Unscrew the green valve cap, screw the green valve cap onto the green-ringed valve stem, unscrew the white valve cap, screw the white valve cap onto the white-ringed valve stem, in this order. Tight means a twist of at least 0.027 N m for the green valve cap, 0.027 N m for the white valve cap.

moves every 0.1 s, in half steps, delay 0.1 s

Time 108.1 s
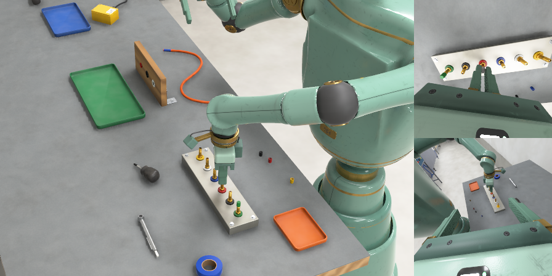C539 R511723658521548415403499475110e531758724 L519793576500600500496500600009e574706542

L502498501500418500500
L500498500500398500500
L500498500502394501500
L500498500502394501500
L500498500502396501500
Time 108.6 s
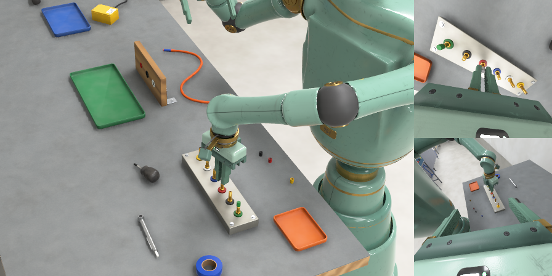C539 R511723658521548415403498475110e531758724 L519793576500600500425500566009e574707541

L500500500501396498500
L500500500501394498500e498498504
L500500500500394500500
L500500500500394500500
L500500500500394500500
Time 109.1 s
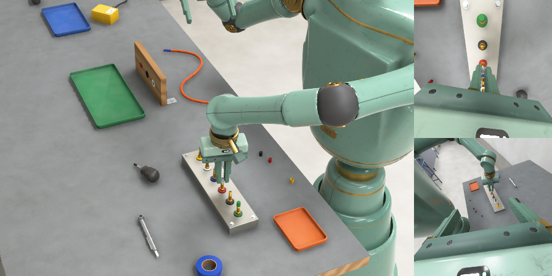C539 R511723658521548415403498475110e531758724 L519793576501600500404501474009e574707541

L500500500500394500500
L499500502500396500500
L499500502500396500500
L499500502500396500500
L499500502500394500500
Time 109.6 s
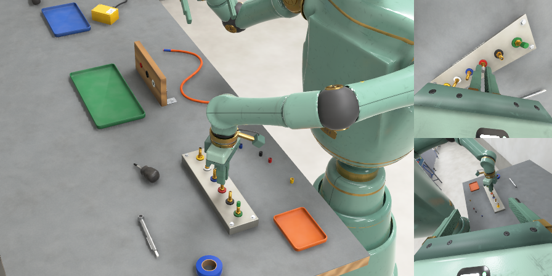C539 R511723657521548415403498475110e531758724 L519793576501600500469500405009e574708541

L499500502500394500500
L499500502500394500500
L499500502500396500500
L500500500500396500500
L500500500500394500500
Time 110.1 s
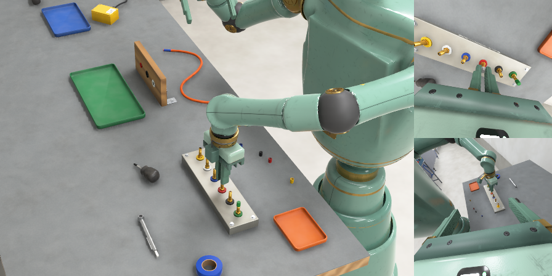C539 R511723658521548415403498475110e531758724 L519793576501600500563500422009e575710540

L499500502500394500500
L499500502500394500500
L499500502500396500500
L499500502500396500500
L500500500502394501500
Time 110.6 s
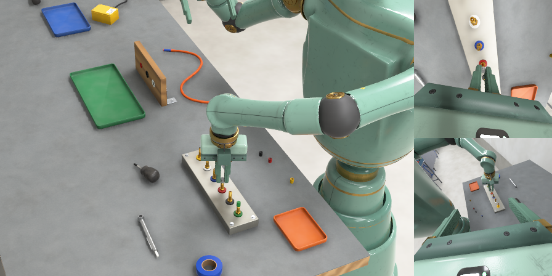C539 R511723658521548415403498475110e531758724 L519793576501600500600499510009e575712539

L500500500502394501500
L499500502500400500500
L499500502500426500500
L499500502500456500500
L499500502500480500500
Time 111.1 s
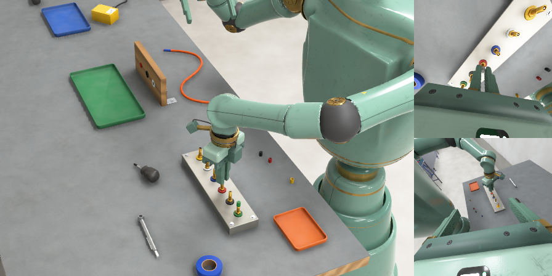C539 R511723658521548415403498475110e531758724 L519793576500600500559500581009e576715538

hold
L499500502502500501500
hold
L499500502500502500510
hold
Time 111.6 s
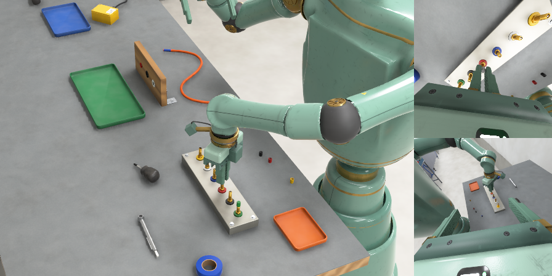C539 R511723657521548415403498475110e531758724 L519793576501600500554500584009e576715538

hold
hold
L501500498501508503500
L501500498501546503500
L502500501500586500500
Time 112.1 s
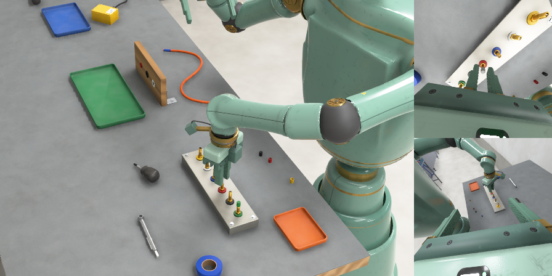C539 R511723658521548415403498475110e531758724 L518793576500600500560500580019e576715538

L502498501498606499500
L502498501500610500500
L500498500500610500500
L500498500499610502500
L502500501499610502500
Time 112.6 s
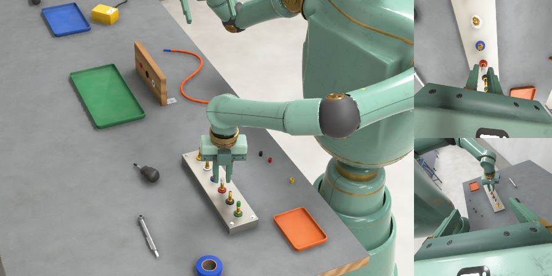C539 R511723658521548415403498475110e531758724 L518793576500600500600500493019e575713539

L502498501500612500500
L500498500500610500500
L500498500500610500500
L500500500500610500500
L500500500499610502500
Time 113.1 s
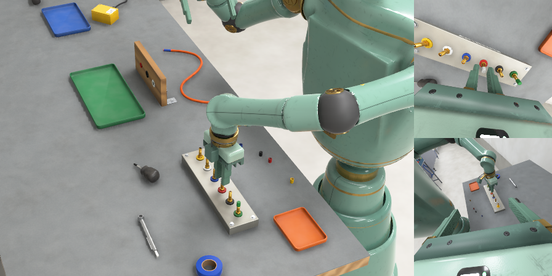C539 R511723658521548415403499475110e531758724 L518793576501600500544500410019e575710540

L501498498499610502500
L502498501500610500500
L502498501500610500500
L500500500500610500500
L500500500500610500500
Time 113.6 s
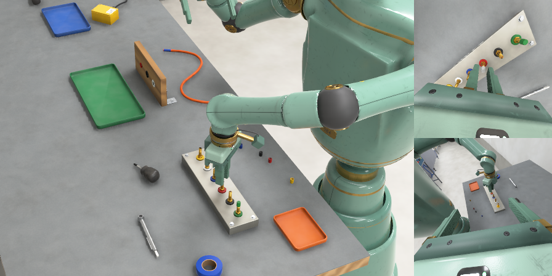C539 R511723658521548415403498475110e531758724 L518793576500600500445500416019e574708541

L500498500500610500500
L500498500500610500500
L500498500500610500500
L501498498500610500500
L501498498499610502500
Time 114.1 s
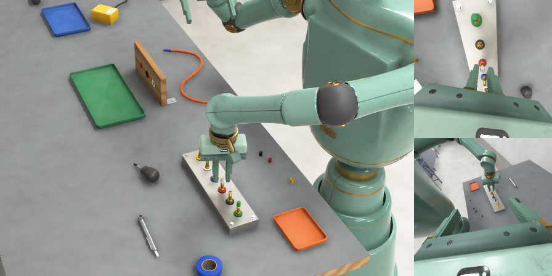C539 R511723658521548415403498475110e531758724 L518793576501600500400501504019e574707542

L500500500499610502500
L502500501500610500500
L502498501500610500500
L500498500500606500500
L500500500500578500500
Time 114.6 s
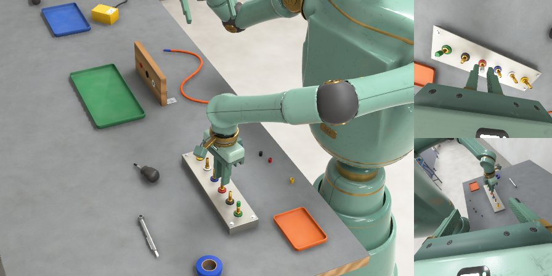C539 R511723658521548415403499475110e531758724 L518792576500600500453500588019e574706542

L500500500500546500500
L502500501500520500500
hold
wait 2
L503498499
L503498499500500500489
